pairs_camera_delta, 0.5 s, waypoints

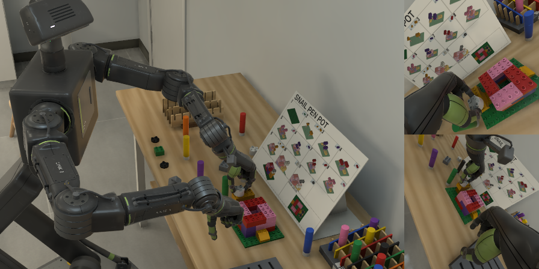R 51 254 1484, 0 84 54, 62 -42 67, 27, tips 15 18 125, 15 76 125, 7 43 74, -10 40 66, -21 39 59. L 115 163 1694, -10 85 51, -94 9 -33, 15, tips 16 -26 124, 15 -67 125, 7 -45 63, -10 -43 56, -22 -42 51. Base. Camera 1143, 2 -84 -54

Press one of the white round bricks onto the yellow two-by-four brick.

R: position x=+0 y=+0 z=+0 rotation rx=-0.1 ry=+0.0 rz=+0.0 thumb thumb_x=+0 thumb_y=+0 thumb_z=+0 index index_x=+0 index_y=+0 index_z=+0 middle middle_x=+0 middle_y=+0 middle_z=+0 ring ring_x=+0 ring_y=+1 ring_z=-1 little little_x=+0 little_y=+0 little_z=+0 | L: position x=+0 y=+6 z=+3 rotation rx=+2.1 ry=+3.1 rz=-4.8 grip=-15 thumb thumb_x=+2 thumb_y=-22 thumb_z=-7 index index_x=+4 index_y=+22 index_z=-7 middle middle_x=+0 middle_y=+0 middle_z=+0 ring ring_x=+0 ring_y=+1 ring_z=-1 little little_x=+0 little_y=+0 little_z=+0 | base forward=+0 left=+0 turn_left=+0.0
